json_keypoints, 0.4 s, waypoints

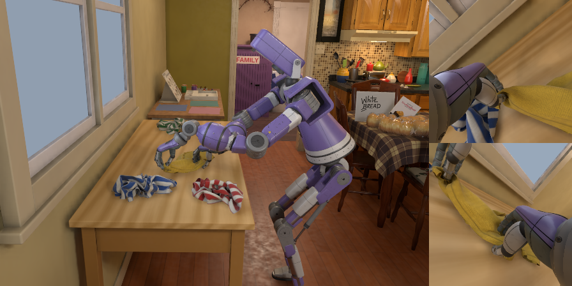R 546 113 825, 32 -20 -93, 78 -49 38, 38, tips 15 21 124, 21 74 125, 4 74 125, -13 74 122. L 700 246 863, 9 -1 -100, -99 8 -9, 1, tips 15 -42 122, 21 -58 125, 4 -57 125, -12 -53 122. Base. Camera 508 1755 1450, -2 -95 -30, -100 1 2
{"right": {"points": [507.4, 136.5, 936.1, 523.3, 127.1, 814.0, 568.8, 98.5, 835.9], "thumb": [15.2, 20.6, 124.2], "index": [21.1, 73.6, 125.3], "middle": [4.0, 73.6, 125.1], "ring": [-12.8, 73.7, 121.9]}, "left": {"points": [689.4, 247.4, 982.9, 689.6, 247.3, 862.4, 710.4, 245.5, 864.3], "thumb": [15.2, -41.5, 122.5], "index": [20.8, -57.5, 125.2], "middle": [3.6, -57.3, 124.6], "ring": [-12.5, -52.5, 121.8]}, "base": [0.0, 0.0, 0.000]}

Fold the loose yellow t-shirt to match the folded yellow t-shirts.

{"right": {"points": [507.5, 136.3, 935.9, 534.6, 119.9, 819.2, 557.6, 105.5, 830.3], "thumb": [16.3, 40.6, 120.2], "index": [21.1, 61.7, 123.2], "middle": [4.0, 67.1, 124.2], "ring": [-12.8, 66.8, 121.9]}, "left": {"points": [689.5, 247.6, 982.8, 690.2, 247.5, 862.4, 710.0, 245.8, 864.1], "thumb": [17.0, -51.8, 118.4], "index": [20.0, -49.0, 122.0], "middle": [3.8, -53.8, 123.0], "ring": [-12.5, -53.3, 121.8]}, "base": [0.0, -0.1, 0.000]}
